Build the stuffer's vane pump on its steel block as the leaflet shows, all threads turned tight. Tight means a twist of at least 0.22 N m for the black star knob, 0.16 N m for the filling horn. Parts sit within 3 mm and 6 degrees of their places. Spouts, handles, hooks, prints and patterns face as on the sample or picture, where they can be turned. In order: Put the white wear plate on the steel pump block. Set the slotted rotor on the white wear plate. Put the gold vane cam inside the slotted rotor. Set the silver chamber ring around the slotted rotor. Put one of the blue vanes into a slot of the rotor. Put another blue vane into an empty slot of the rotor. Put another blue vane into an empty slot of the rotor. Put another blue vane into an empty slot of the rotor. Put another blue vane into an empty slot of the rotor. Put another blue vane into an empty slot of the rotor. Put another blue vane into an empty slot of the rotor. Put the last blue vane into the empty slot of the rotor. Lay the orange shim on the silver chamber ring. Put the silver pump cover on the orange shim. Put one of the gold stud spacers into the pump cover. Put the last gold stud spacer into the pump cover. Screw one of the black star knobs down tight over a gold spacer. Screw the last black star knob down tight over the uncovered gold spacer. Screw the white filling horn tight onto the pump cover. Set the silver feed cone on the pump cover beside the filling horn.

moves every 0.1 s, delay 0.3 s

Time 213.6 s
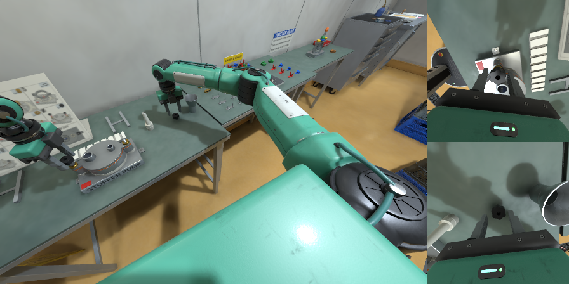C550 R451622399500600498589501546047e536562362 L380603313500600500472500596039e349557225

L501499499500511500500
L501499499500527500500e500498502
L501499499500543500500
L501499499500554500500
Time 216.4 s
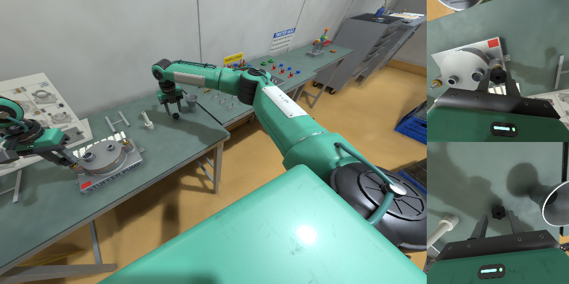C550 R451622399500600498589501546047e537562362 L380603313500600501401500487032e349557225

hold
L501499499500500500512
hold
hold
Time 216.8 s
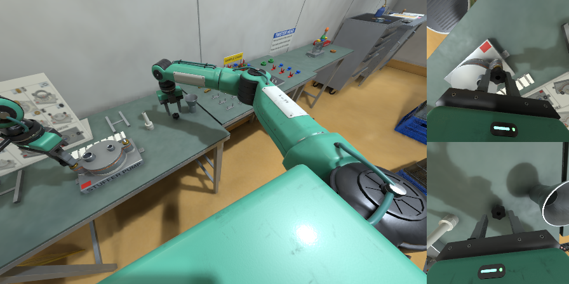C550 R451622399500600498589501546047e537562362 L380603313500600501402500519032e349557225

hold
hold
L501499500500490500500
L502499500500474500500
L502499499500457500500
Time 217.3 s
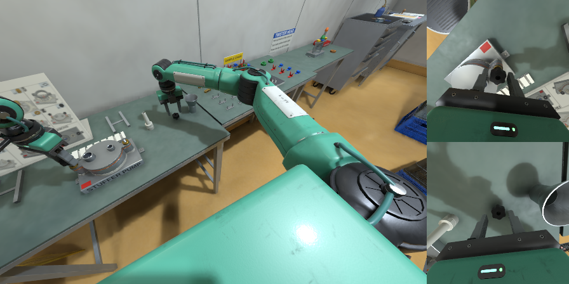C550 R451622399500600498589501546047e536562362 L380603313500600501402500519044e349557225

L501499499500446500500
L501499499500441500500e500497502
L501499500500439500500
L501498500500439500500
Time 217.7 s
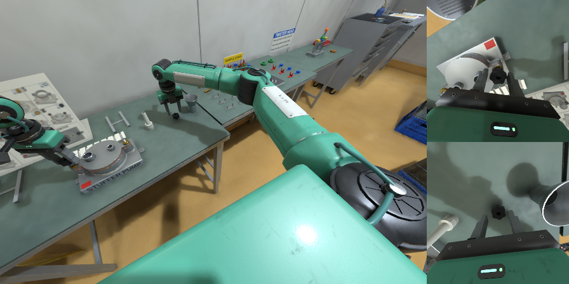C550 R451622399500600498589501546047e536562362 L380603313500600501401500485044e349558225

L501498499500439500500
L501499499500438500500
L501499499500439500500
L501499500500439500500e501499504
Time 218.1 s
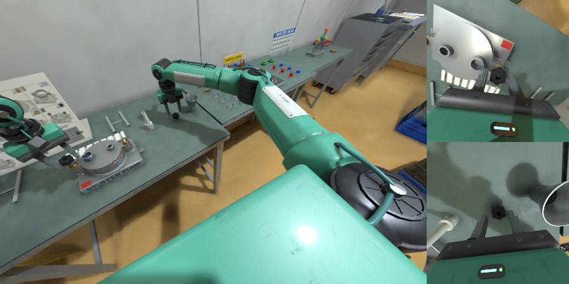C550 R451621399500600498589501546047e536562362 L380602313500600500446500416044e349557225

L501499500500439500500
L501499499500439500500
L501499499500439500500
L501499499500439500500e500498502
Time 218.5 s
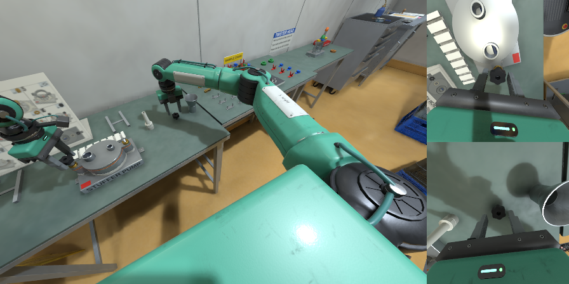C550 R451622399500600498589501546047e536562362 L380603313500600500530500405044e349557225

L501499499500438501500
L501498499500439501500
L502498500500439500500
L501499500500439500500
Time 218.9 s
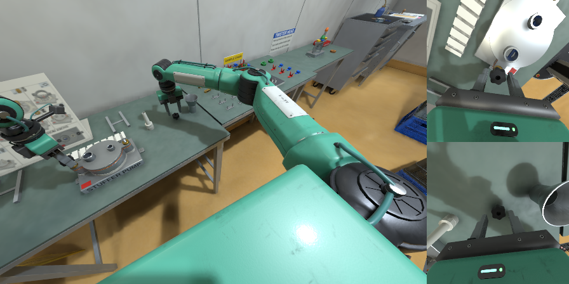C550 R451622399500600498589501546047e536562362 L380603313501600500593500462044e349557225

L501499499500439500500e500497502
L501499499500438500500
L501499499500439500500
L501500500500439500500
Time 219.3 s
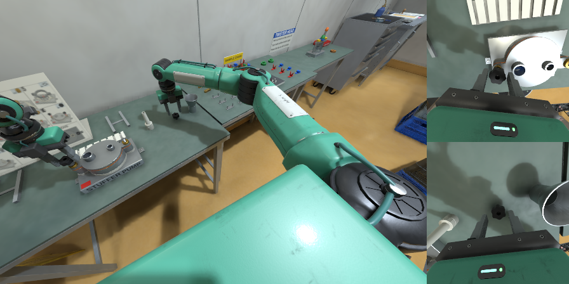C550 R451621399500600498589501546047e536562362 L380602313500600500588500547044e349557225

L501499500500439501500
L501499499500450500500
L501499499500467500460
L501499499500483500460
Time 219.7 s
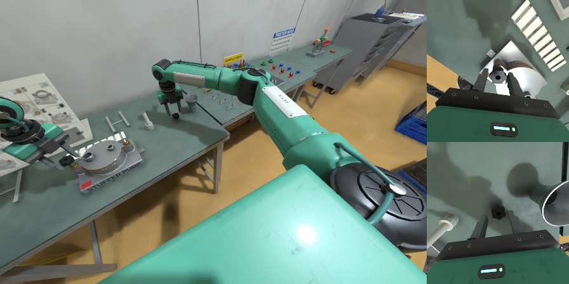C550 R451622399500600498589501546047e536562362 L380603313501600500520499598044e349557225

L502499500500493500460
hold
L502499499500501500500
L502499499500511500500e500497502
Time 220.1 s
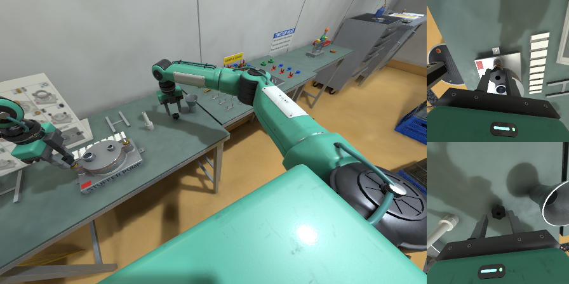C550 R451622399500600498589501546047e536562362 L380603313500600501468500595033e349557225

L502499499500527500500
L502499499500543500500
L502499499500554500500
L502499499500560500500
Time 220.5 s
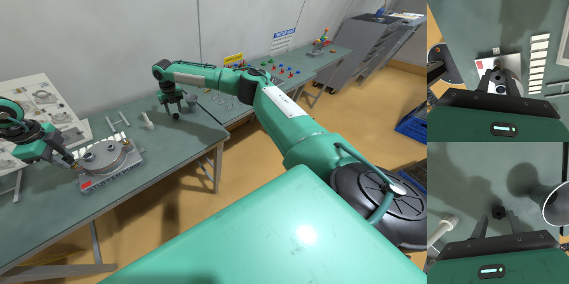C550 R451622399500600498589501546047e537562362 L380603313500600501471500596032e349557225

L502499499500561500500
L502499499500562500500e500498503
L502499499500563500500
L502499499500563500500
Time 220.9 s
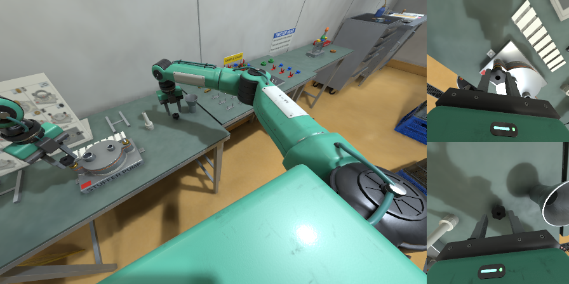C550 R451622399500600498589501546047e537562362 L380603313500600500540500591032e349557225

L501499499500562500500
L501499499500562500500
L501499499500562500500
L502499499500562500500e501500504
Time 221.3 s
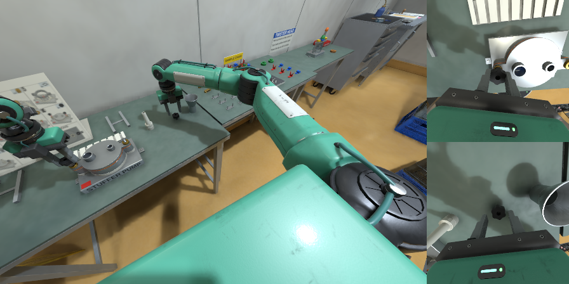C550 R451622399500600498589501546047e537562362 L380603313500600500596500528032e349556225

L502499499500561500500
L502499499500561500500
L501499499500561500500
L501499499500562500500e500499501
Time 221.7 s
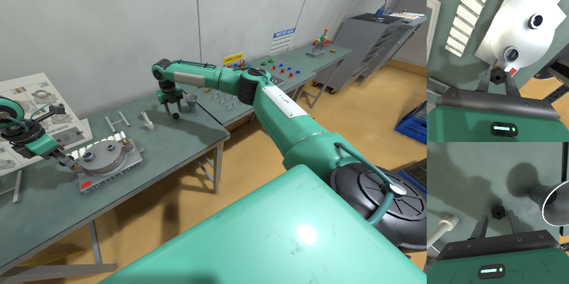C550 R451622399500600498589501546047e537562362 L380603313500600500582500443032e349557225

L501499499500561500500
L501499499500562500500
L501499500500562500500
L501499500500561500500
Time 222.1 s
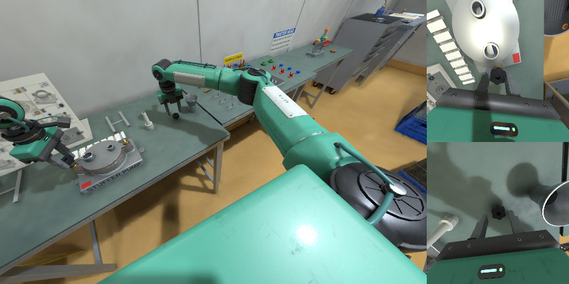C550 R451622399500600498589501546047e537562362 L380603313500600500510500400032e349557225

L502499500500561500500
L501499499500561500500e500498501
L501499499500561500500
L501499499500550500500
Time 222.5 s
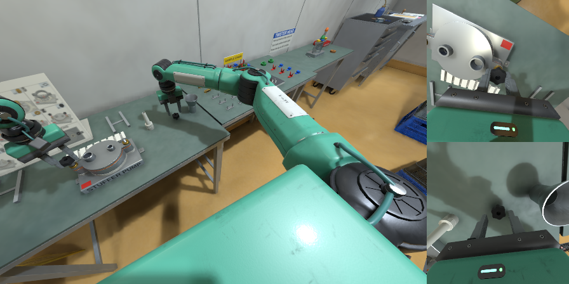C550 R451622399500600498589501546047e536562362 L380603313500600500429500429032e349558225

L502499499500533500500
L502499500500517500500
hold
hold
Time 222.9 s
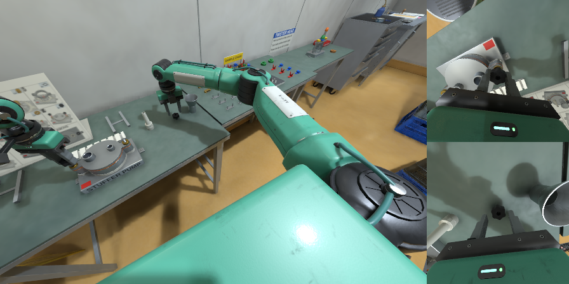C550 R451622399500600498589501546047e536562362 L380603313500600501400500504032e349557225

L501499499500500500512
hold
hold
hold
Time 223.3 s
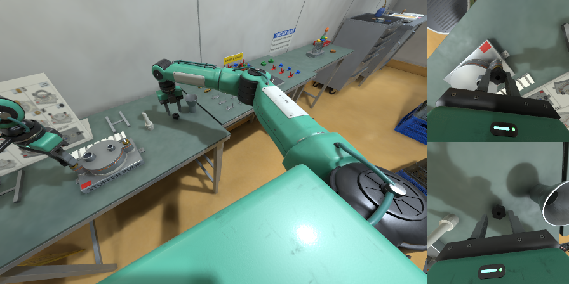C550 R451622399500600498589501546047e537562362 L380603313500600501402500519032e349557225

hold
L501498500500489500500
L501498500500473500500
L502499500500458500500
L502500499500447500500e501499504
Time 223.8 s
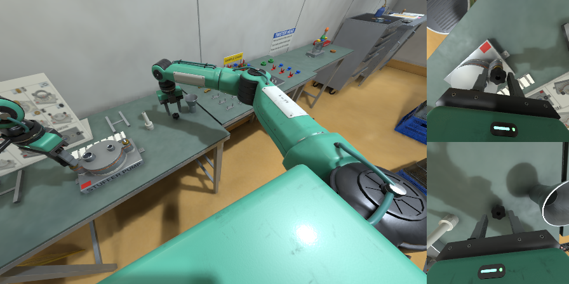C550 R451622399500600498589501546047e536562362 L380603313500600501402500519044e349557225

L501499499500441500500
L501498499500439500500
L501499499500438500500
L501499499500439500500e501499504
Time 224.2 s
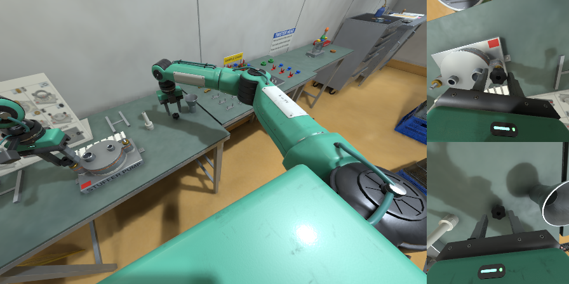C550 R451622399500600498589501546047e536562362 L380603313500600500406500466044e349558225

L501499500500439500500
L501498500500438500500
L501499499500438500500
L501499499500439500500e500499501
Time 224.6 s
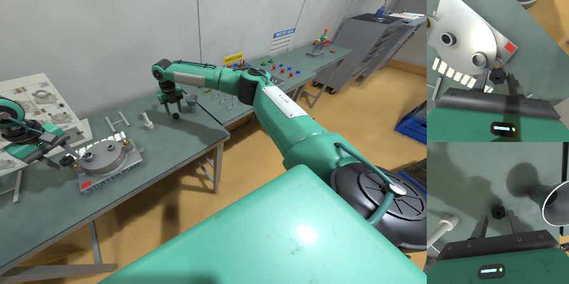C550 R451622399500600498589501546047e536562362 L380603313500600500466500406044e349557225

L501499499500439500500
L501499500500439501500
L501499499500438501500
L501499499500438500500e500499501
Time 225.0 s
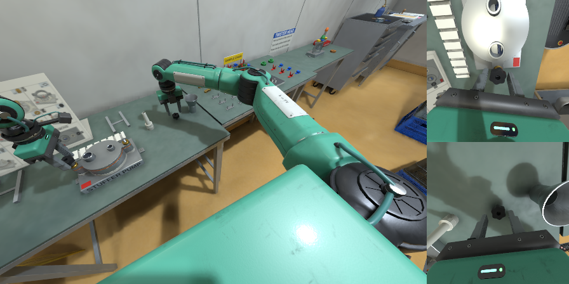C550 R451622399500600498589501546047e536562362 L380603313500600500551500414044e349557225

L501499499500439500500
L501499500500439500500
L502499500500438501500
L501499499500438501500
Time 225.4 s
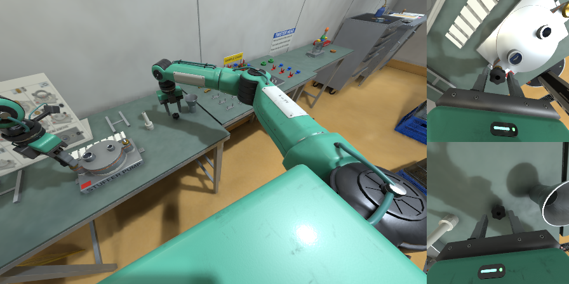C550 R451622399500600498589501546047e536562362 L380603313500600500599500484044e349557225

L501499499500439500500e500497502
L501499499500439500500
L501498500500438500500
L501499500500439500500
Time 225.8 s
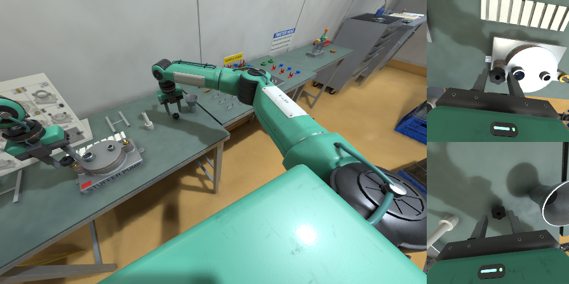C550 R451622399500600498589501546047e536562362 L380603313500600500576500566044e349557225

L501499500500450500500
L501499499500467500460
L501499499500483501460
L501499499500493501460
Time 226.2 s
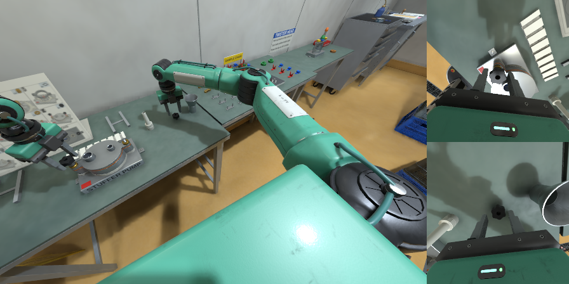C550 R451622399500600498589501546047e536562362 L380603313501600500498500600044e349557225

L501499499500499500500
hold
L501499499500510500500
L501499499500526500500
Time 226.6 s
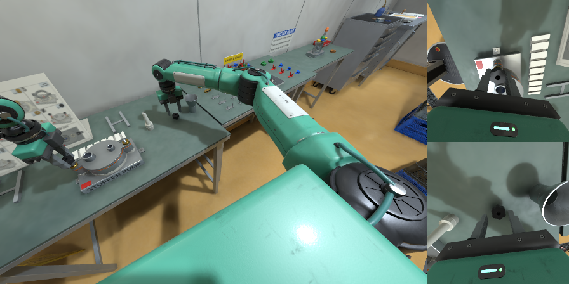C550 R451622399500600498589501546047e536562362 L380603313500600500467500594032e349557225

L501499499500542500500e500497503
L501499499500552500500
L501499499500557500500
L501499499500559500500
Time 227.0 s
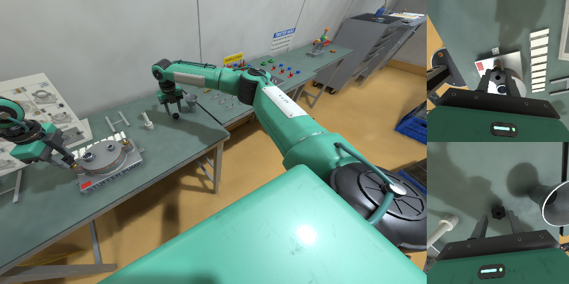C550 R451622399500600498589501546047e536562362 L380603313500600500482500598032e349557225

L501499499500559500500
L501499500500559500500
L501499500500559500500
L501499499500559500500e501499504
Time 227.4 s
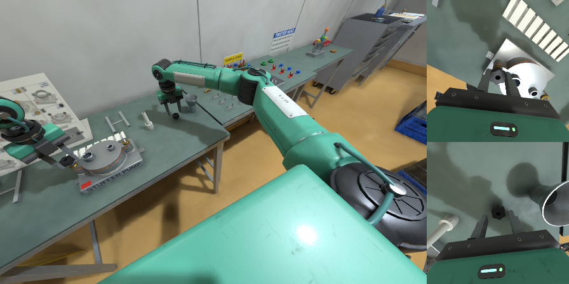C550 R451622399500600498589501546047e536562362 L380603313500600500557500582032e349557225

L501499499500560500500
L501499499500560500500
L501499499500560500500
L502499499500559500500
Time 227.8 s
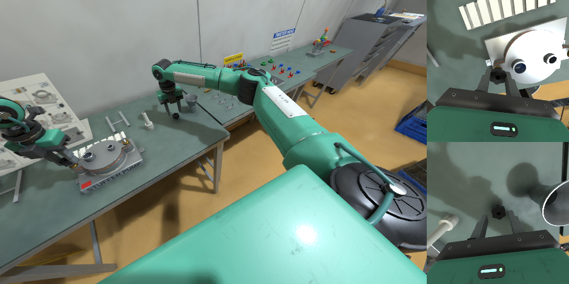C550 R451622399500600498589501546047e536562362 L380603313500600500599500512032e349557225

L502499500500559500500e500498502
L502499500500560500500
L502499499500559500500
L501499499500559500500
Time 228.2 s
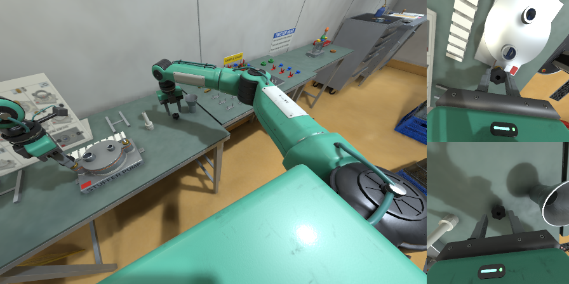C550 R451622399500600498589501546047e536562362 L380603313500600500574500433032e349558225

L501499499500559500500
L502499499500560500500
L502499499500560500500e501499504
L502499500500559500500
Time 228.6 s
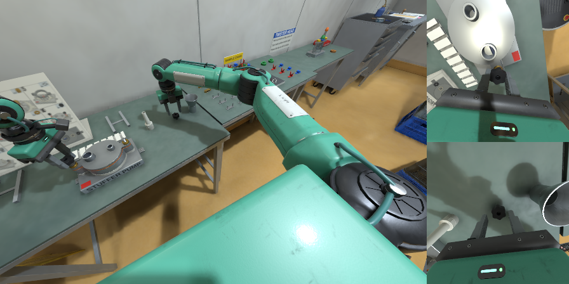C550 R451622399500600498589501546047e537562362 L380603313500600500499500400032e349557225

L502499499500549500500
L502499499500533500500
L502499499500517500500
L502499499500507500500
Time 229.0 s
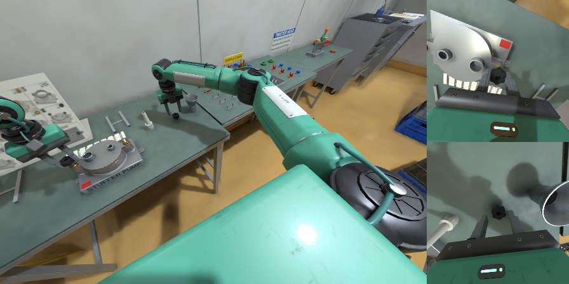C550 R451622399500600498589501546047e537562362 L380603313500600500425500434032e349557225

hold
hold
L502499499500501500514
hold
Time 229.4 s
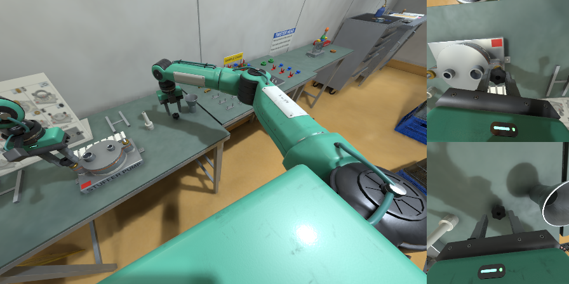C550 R451622399500600498589501546047e537562362 L380603313500600501408500460032e349558225

hold
hold
L500499500
hold
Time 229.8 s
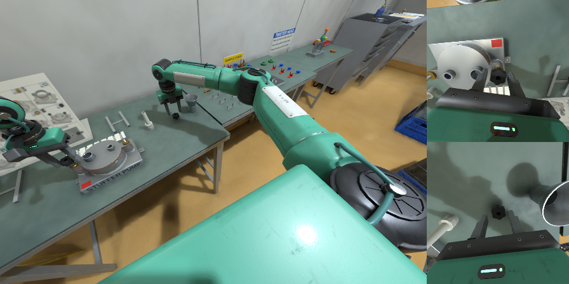C550 R451622399500600498589501546047e536562362 L380603313500600500408500461046e349558225

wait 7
R501502499 L501492499
R502506500 L501483499
R502510500 L501470499
R502511500500501500500 L499461496
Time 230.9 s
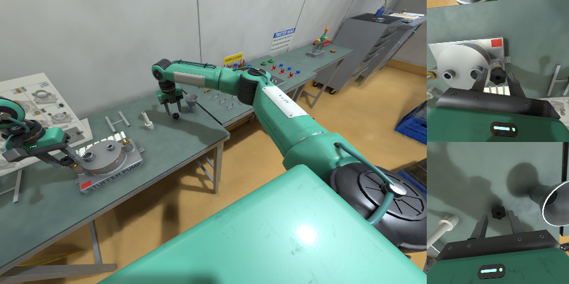C550 R451622399500600498589501546047e536562362 L380603313500600500408500461046e349558225

R501510499 L491464485
R501508499 L482475472
L477491464e494497464
R501501499500500500460 L478502465e495501463
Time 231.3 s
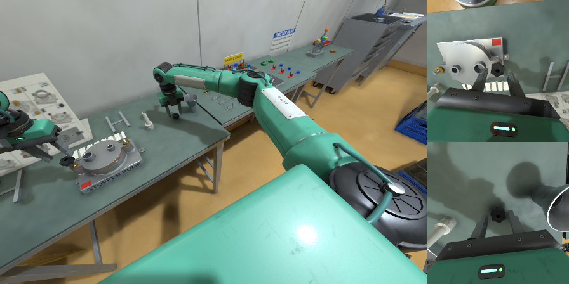C550 R451626399500600498589501545047e536564362 L379593312500600501408500461046e349554225

R501499499500500500460 L486511477e497505475
R502500500500500500460 L494513490e499506489
R501499501500500501490 L499509498
R502500500500500501490
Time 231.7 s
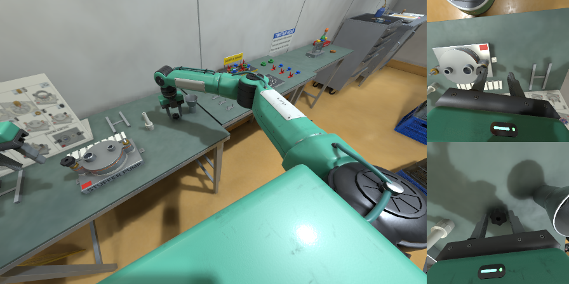C550 R452629399500600498589501545047e536566362 L371589300500600501408501461046e347553211

R501499499500500500490
hold
R501499499
hold
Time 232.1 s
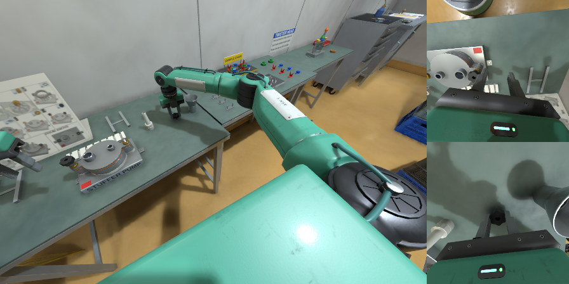C550 R452628400499600498589502545032e537566362 L369592297500600501408500461046e347553208

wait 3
R502499500
R503499500
hold
hold
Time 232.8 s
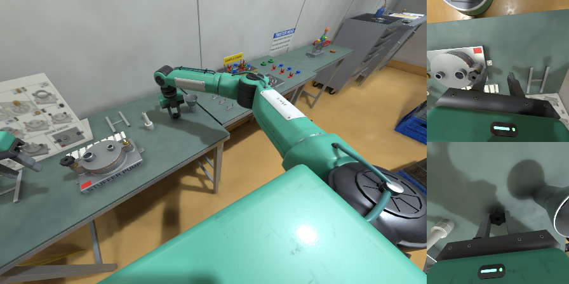C550 R451628399500600498589501545032e536566362 L369592297500600500408500461046e347554208

hold
R500492498
R498485495501498500500
R490479483501494500500
R483479469500490500500
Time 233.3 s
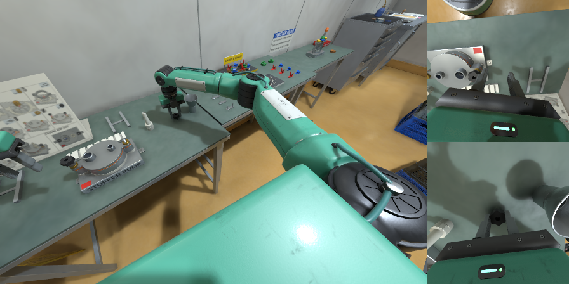C550 R452628400500600498589501545032e537566362 L369592297500600500408500461046e347554208

R477479461500488500500e487490497
R475479458500487500500e483489497
R475480458499487500500e481490495
R476481458499486500500
